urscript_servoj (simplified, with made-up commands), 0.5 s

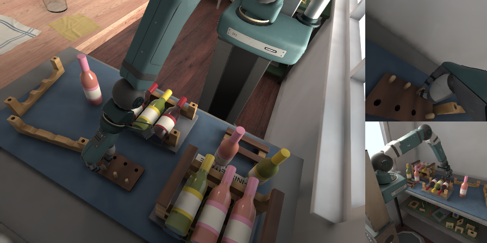R joints 15 61 85 -5 0, 707 -153 856, 3 -1 -100, 97 -25 3, 0, tips 15 38 124, 16 58 125, 6 44 67. Torso joints 718. Base. Camera 839 97 1427, -56 -19 -81, -49 86 13
servoj([0.2549, 1.0659, 1.4807, -0.0820, 0.0003])
rq_move(255)
set_thumb([0.015, 0.038, 0.124])
set_index([0.016, 0.058, 0.125])
set_middle([0.006, 0.044, 0.067])
set_torso([0.718])
set_base([0.000, 0.000, 0.0000])

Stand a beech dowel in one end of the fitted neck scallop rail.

servoj([0.2821, 0.8413, 1.6707, -0.0495, 0.0010])
set_thumb([0.017, 0.046, 0.122])
set_index([0.018, 0.050, 0.122])
set_middle([0.006, 0.045, 0.063])
set_base([0.000, 0.000, 0.0001])
